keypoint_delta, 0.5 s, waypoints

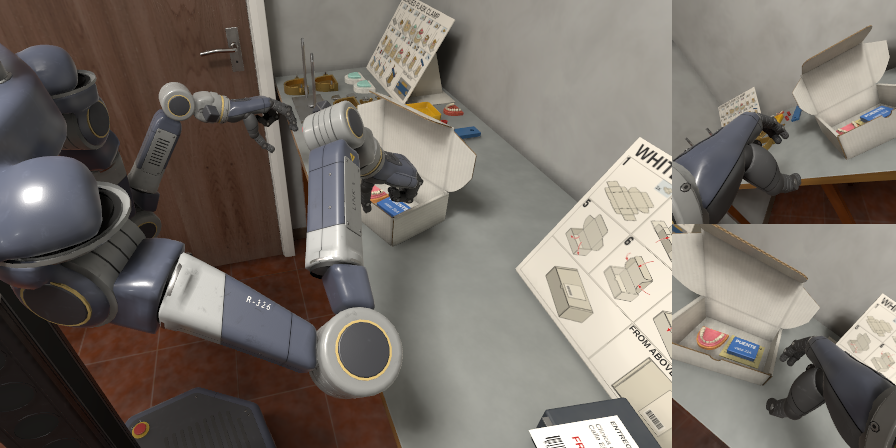R 77 465 652, -4 98 20, 91 -5 42, 62, tips 15 10 124, 24 86 125, 6 87 125, -10 40 65, -21 39 59. L -143 460 912, 52 85 8, -72 49 -50, 56, tips 15 -11 124, 24 -83 125, 6 -82 125, -10 -40 66, -21 -39 59. Base. Camera 598, -2 62 78, 100 3 0

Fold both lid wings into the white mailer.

R536513427506447632485442589t500508500i500493500m500493500r500499500l500500500 L502512515582441448527465477t500494500i500505500m500505500r500500500l500500500 B500500500
